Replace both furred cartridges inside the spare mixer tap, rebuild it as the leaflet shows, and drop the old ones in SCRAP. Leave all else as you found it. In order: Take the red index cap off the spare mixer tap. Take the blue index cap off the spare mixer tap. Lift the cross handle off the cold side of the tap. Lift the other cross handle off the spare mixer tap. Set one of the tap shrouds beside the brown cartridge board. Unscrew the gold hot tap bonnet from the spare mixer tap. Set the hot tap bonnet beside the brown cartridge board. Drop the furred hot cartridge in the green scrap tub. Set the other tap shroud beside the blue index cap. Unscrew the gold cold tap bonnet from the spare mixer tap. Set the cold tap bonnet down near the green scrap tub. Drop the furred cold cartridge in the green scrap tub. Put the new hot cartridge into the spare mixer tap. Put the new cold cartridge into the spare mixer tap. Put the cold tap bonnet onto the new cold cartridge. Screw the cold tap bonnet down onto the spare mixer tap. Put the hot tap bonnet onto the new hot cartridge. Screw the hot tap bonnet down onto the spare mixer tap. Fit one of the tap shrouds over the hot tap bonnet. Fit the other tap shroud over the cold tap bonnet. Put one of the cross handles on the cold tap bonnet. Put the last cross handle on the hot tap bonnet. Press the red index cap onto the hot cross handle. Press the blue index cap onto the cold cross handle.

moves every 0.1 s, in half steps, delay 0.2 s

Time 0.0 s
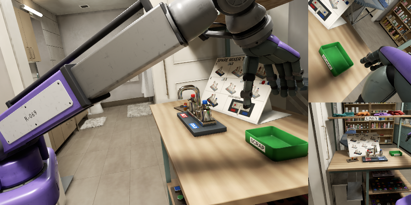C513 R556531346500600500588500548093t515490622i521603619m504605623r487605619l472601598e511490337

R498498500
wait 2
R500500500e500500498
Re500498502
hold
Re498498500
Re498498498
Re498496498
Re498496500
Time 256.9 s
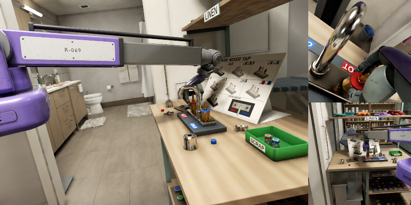C513 R541560466500600499400500500028t515526622i524569623m506568622r492531576l482532568e547507459

R497496496500504502500r500499496l501499496
R499494496499538504500r500499496l501499496
R499494496500582502500r500499496l501499496
R499494496500610502500r500499496l501500497
R497494496502618500500r500499496
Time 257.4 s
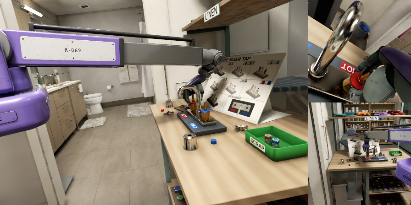C513 R541560466498600499403499524027t514526621i524568623m506568623r492529571l484530562e547507453

R497494496502620500500r500499496l500501498
R497494496502620500500
R498494498502622500500t504520493r500500496l500501498
R498496498502620500500
R498496498502620498500
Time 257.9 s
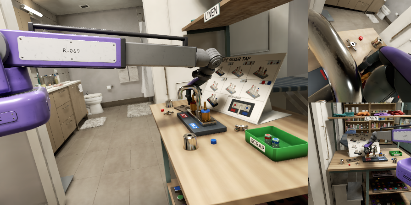C513 R541560466498600501468499595027t514526621i524568623m506568623r492528566l483531558e531507432

R496494499500622498500r500501497
R496494499500620498500
R496496499502620498500
R496494499502614498500
R496494499499610496500
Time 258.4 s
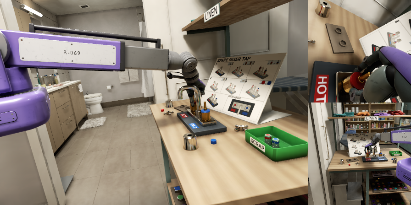C513 R541561466499600501554500584027t514526621i524569623m506568623r492529564l483531557e510506429

R498494500500606498500
R498494500500608498500t504519494i498489498m500489496
R498496500500612498500
R498496500497614496500
R500494502498618498500
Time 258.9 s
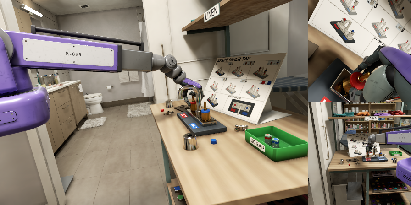C513 R541561466501600502600500499027t515526621i523569623m506568623r492529564l483531556e492506447

R500494502498620498500
R500494500498622500500
R500496500498622500500
R500496500498620500500
R500494500498620500500
